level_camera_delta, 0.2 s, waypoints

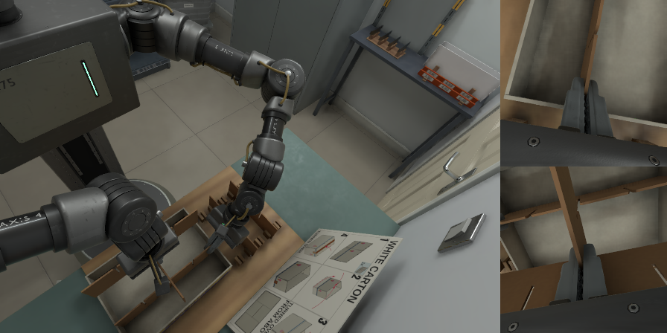R -115 670 148, 1 100 0, -73 0 -68, 2. L 7 768 211, -44 80 -41, -68 1 73, 2. Base. Camera 852, 13 83 54, 99 -16 0

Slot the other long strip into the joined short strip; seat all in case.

R500540498500499500502 L500502501500500501502 B500500500
